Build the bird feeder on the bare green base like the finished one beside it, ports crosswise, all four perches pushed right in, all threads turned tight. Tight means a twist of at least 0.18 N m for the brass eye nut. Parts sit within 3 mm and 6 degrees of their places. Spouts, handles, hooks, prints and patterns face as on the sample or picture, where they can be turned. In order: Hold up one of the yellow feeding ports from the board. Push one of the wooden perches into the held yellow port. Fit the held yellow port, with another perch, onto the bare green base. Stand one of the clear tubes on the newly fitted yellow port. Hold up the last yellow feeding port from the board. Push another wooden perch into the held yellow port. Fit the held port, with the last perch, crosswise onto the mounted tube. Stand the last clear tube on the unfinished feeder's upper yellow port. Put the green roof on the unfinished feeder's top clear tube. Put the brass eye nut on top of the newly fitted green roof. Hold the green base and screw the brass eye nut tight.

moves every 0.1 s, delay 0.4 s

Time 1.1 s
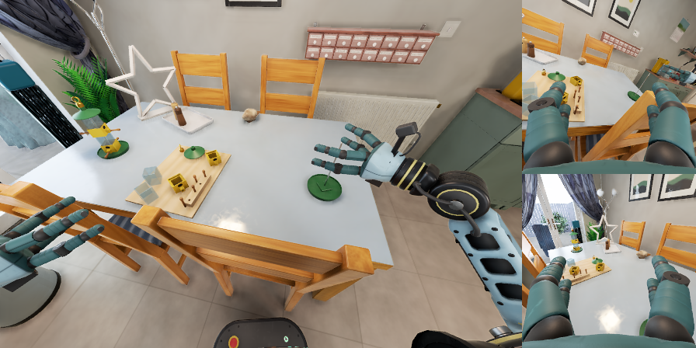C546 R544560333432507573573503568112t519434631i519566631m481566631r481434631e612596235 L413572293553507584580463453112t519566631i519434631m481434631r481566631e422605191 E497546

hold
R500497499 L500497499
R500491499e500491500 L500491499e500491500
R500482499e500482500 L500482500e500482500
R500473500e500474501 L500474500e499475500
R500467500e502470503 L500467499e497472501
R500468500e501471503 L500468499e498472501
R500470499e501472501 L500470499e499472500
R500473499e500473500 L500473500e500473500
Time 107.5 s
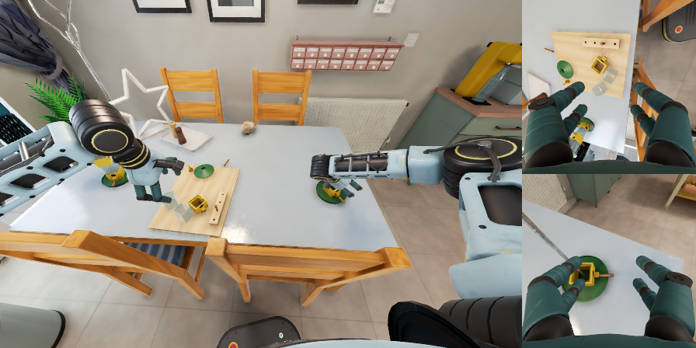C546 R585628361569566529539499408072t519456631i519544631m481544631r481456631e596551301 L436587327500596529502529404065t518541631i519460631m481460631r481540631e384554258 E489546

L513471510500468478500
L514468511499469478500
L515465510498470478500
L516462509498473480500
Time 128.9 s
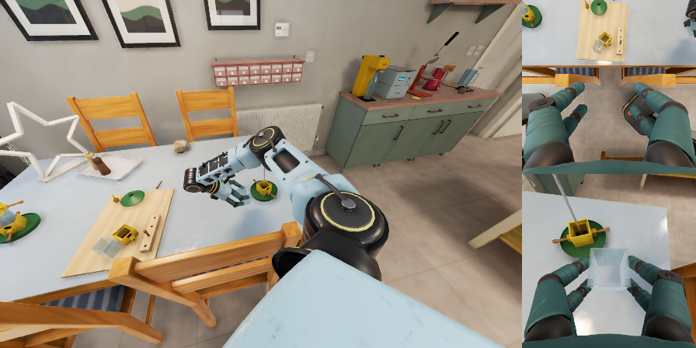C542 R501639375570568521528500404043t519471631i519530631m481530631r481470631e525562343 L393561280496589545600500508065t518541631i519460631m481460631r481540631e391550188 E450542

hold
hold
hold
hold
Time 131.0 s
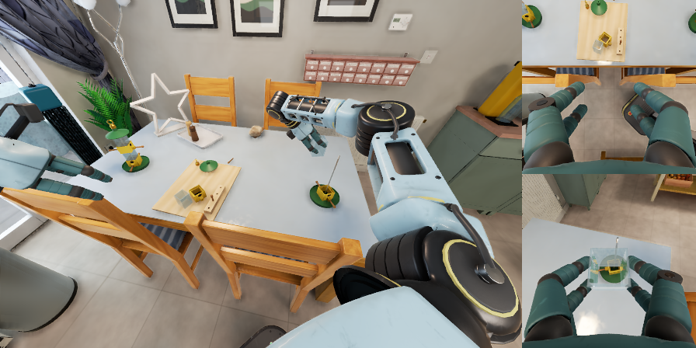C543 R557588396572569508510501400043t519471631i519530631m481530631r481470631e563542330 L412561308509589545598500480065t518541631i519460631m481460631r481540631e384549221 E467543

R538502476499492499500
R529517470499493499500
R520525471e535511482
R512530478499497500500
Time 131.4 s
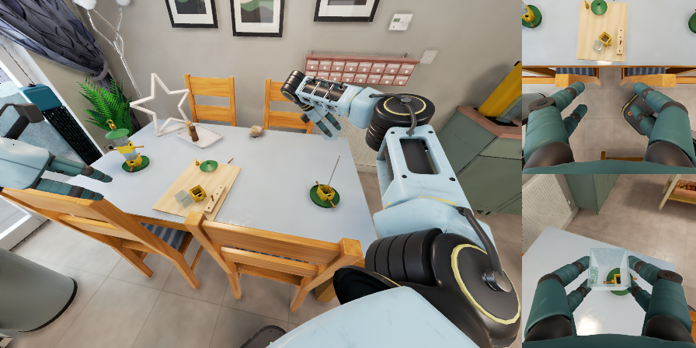C543 R570577400572568515519501402043t519471631i519530631m481530631r481470631e572539326 L412561308509589544598500480065t518541631i519460631m481460631r481540631e384549221 E467543

R507533484
R503537491
R502541495
R500548497
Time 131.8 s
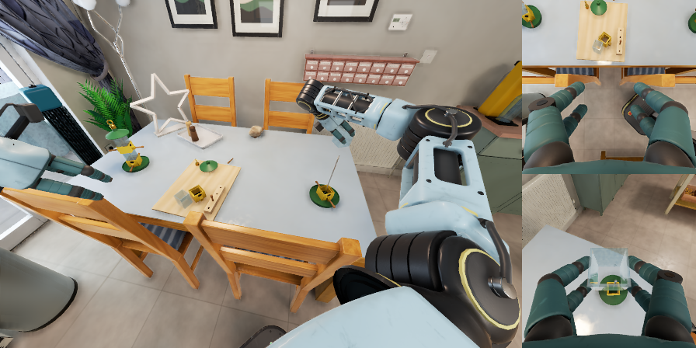C543 R577584392571567519526501403043t519471631i519530631m481530631r481470631e585543320 L412560308509589544598500480065t518541631i519460631m481460631r481540631e383549221 E467543

R500553498
R500557498
R500559498
R499559498
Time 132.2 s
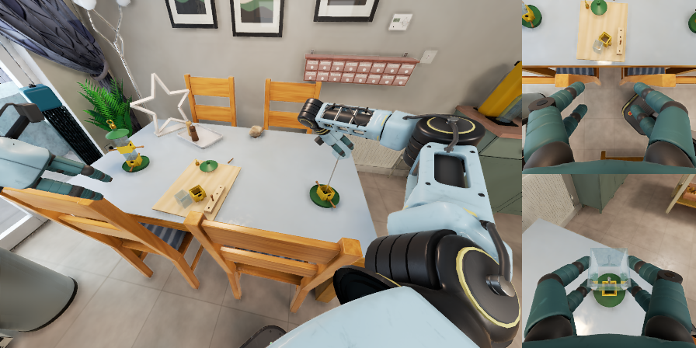C543 R579597390571567519526500403043t519471631i519530631m481530631r481470631e586546320 L412560308509589544598500480065t518541631i519460631m481460631r481540631e384549221 E467543

R500559498
R499557498
R499554498
R500545498t500513496m500482496r500516497
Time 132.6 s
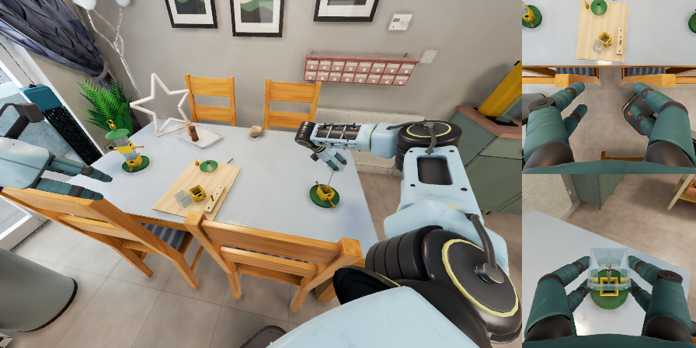C543 R579617390572567519526499403043t519471631i519530631m481530631r481470631e583551323 L412560308509589544598500480065t518541631i519460631m481460631r481540631e384549221 E467543

R500534498
R500520499
hold
hold
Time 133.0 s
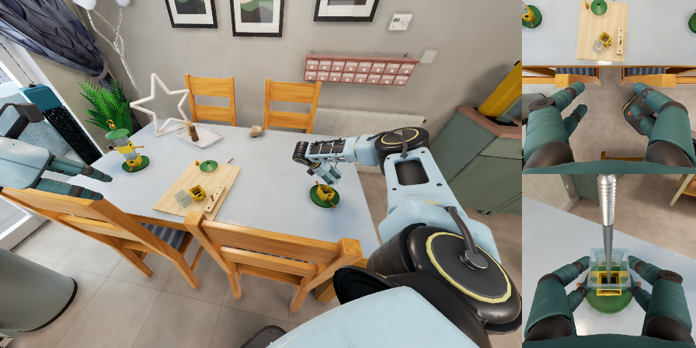C543 R579635389572567519526499403043t519471631i519530631m481530631r481470631e577557326 L412560308509589544598500480065t518541631i519460631m481460631r481540631e384549221 E467543

hold
hold
R499501498500499501500
R498504498
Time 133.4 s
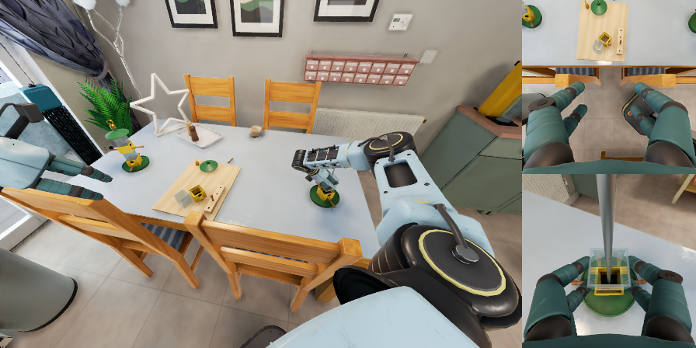C543 R579640390571568519526500403043t519471630i519530631m481530631r481470631e575559327 L412560308509589544598500480065t518541631i519460631m481460631r481540631e384549221 E467543

R498506498500499502500
R498508498
R499508498
R500509498
R500509499
R500508499
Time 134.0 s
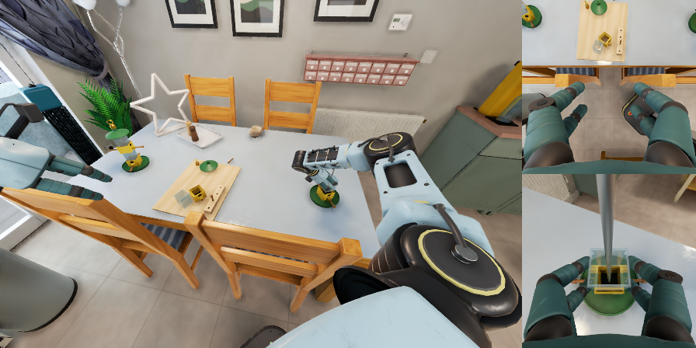C543 R578642389570569520527500404043t519471630i519530631m481530631r481470631e574560326 L412560308509589544598500480065t518541631i519460631m481460631r481540631e384549221 E467543

R500505498
hold
hold
R500500499
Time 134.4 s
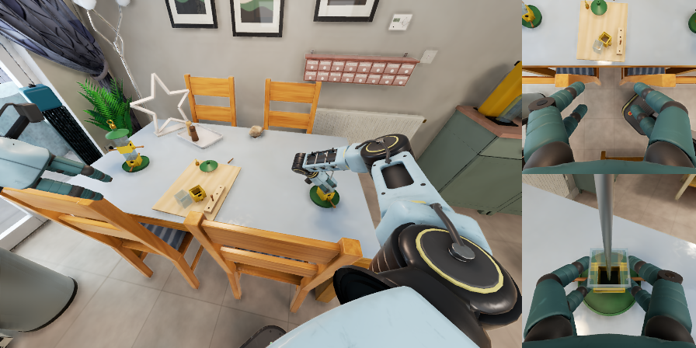C543 R578645389570569520527500404043t519471630i519530631m481530631r481470631e573561327 L412560308509589544598500480065t518541631i519460631m481460631r481540631e384549221 E467543

L500500499
hold
Rt500506499i500490498m500491498r500508499
Rt500499500i500499500m500499500r500499500
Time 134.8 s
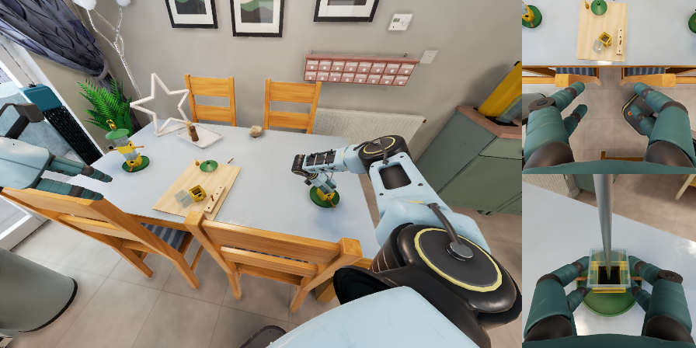C543 R578646390570569520527500404043t519471630i519529631m481529631r481470631e573561327 L412561308509589544598500480065t518541631i519460631m481460631r481540631e384549221 E467543

Rt500498500i500502500m500502500r500498500
Rt500496500i500504500m500504500r500496500
Rt500492500i500509500m500509500r500492500
Rt500492501r500492500
Rt500495501r500495500
R500499498m500502500
R498497498i500501500
R494493497
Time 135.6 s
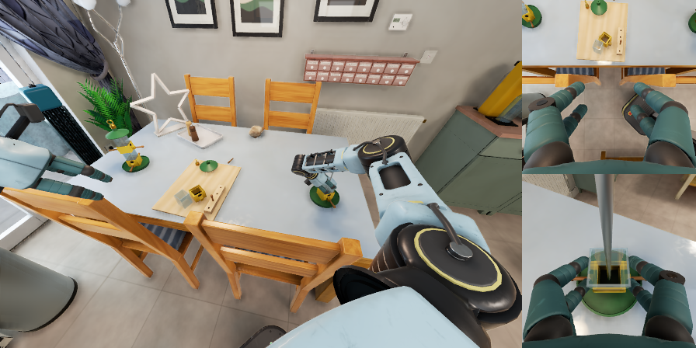C543 R578647389570569520527500404059t519462630i519537631m481537631r481463631e573562327 L412561308509589544598500480065t518541631i519460631m481460631r481540631e384549221 E467543

R489488496
R483482494
R478477492
R476474491
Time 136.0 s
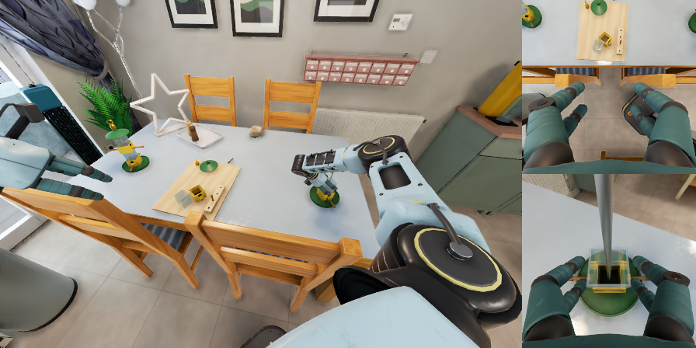C543 R578646389570569520527500404063t519460631i519539631m481539631r481461631e573561327 L412561308509589544598500480065t518541631i519460631m481460631r481540631e384549221 E467543

R477476492
R481480493
R487486495499500499500
hold
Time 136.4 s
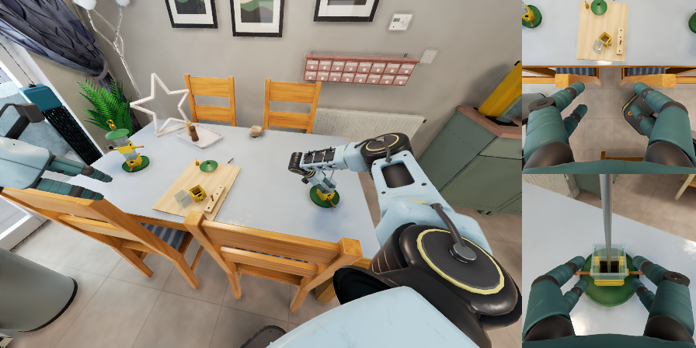C543 R572641388569569520527500404063t519460631i519539631m481539631r481461631e574559327 L412561308509589544598500480065t518541631i519460631m481460631r481540631e384549221 E467543

hold
hold
hold
B501501500
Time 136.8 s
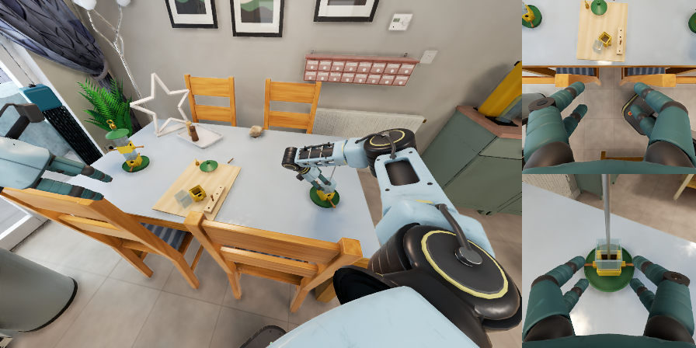C543 R566635386570569520527500404063t519460631i519539631m481539631r481461631e573557327 L412561308509589544598500480065t518541631i519460631m481460631r481540631e384549221 E467543

B506506500
R499499499 B515516500
B525527500
B533536501
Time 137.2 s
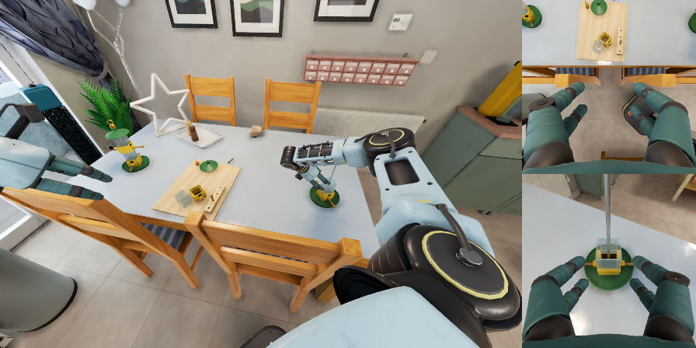C543 R566634386570569519527499404063t519460631i519539631m481539631r481461631e573557327 L412560308509589544598500480065t518541631i519460631m481460631r481540631e384549221 E467543

B538541501
B539543501
B536540501
B531533501
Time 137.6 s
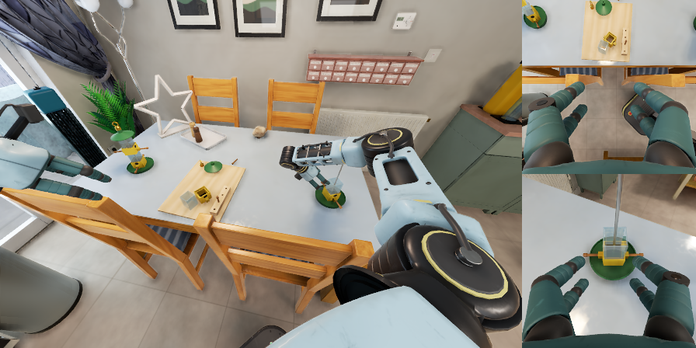C543 R564635386570569519527499404063t519460631i519539631m481539631r481461631e570557328 L411560308509589544598500480065t518541631i519460631m481460631r481540631e382549221 E467543

B523524500
B512513500
B505505500
B509505500
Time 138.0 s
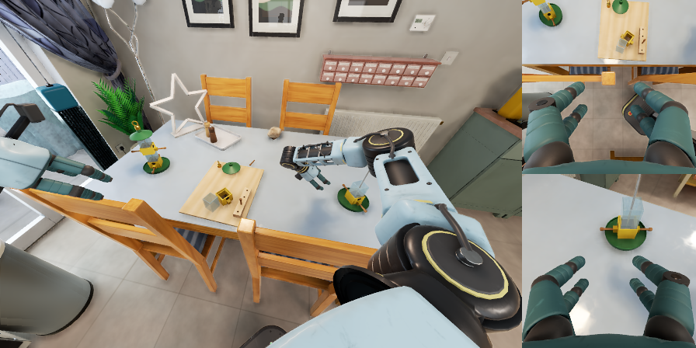C543 R567634386570568519527499404063t519460631i519539631m481539631r481461631e575557327 L413561308510589544598499480065t518541631i519460631m481460631r481540631e385549221 E467543

B519511500
B529517501
B538522501
B545526501
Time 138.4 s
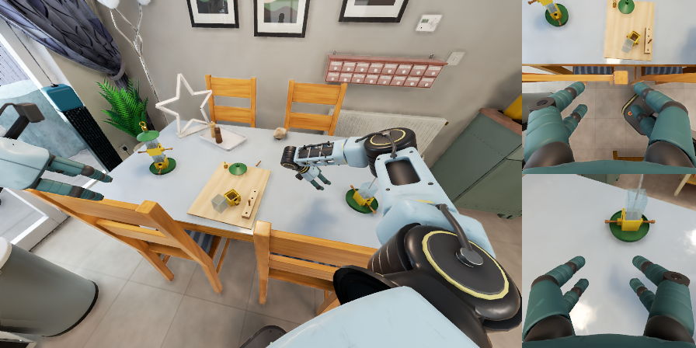C543 R566634386570569520527500404063t519460631i519539631m481539631r481461631e572557328 L413560308509589545598500480065t518541631i519460631m481460631r481540631e383549221 E467543

R499499499 B549529501
B550530501
B550529500
B548528500
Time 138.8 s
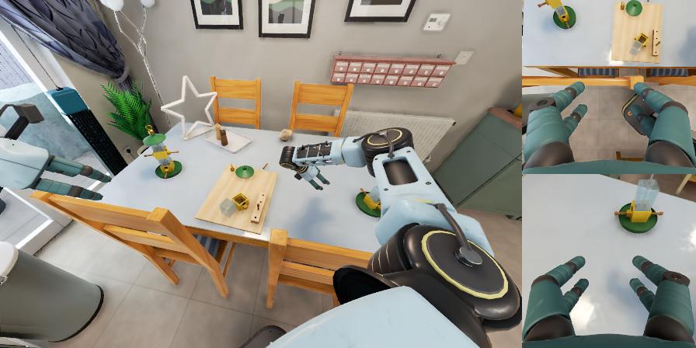C543 R565634386570569519527499404063t519460631i519539631m481539631r481461631e572557328 L412561308510589544598500480065t518541631i519460631m481460631r481540631e384549221 E467543

B543525501
B536522501
B528517501
B519511500
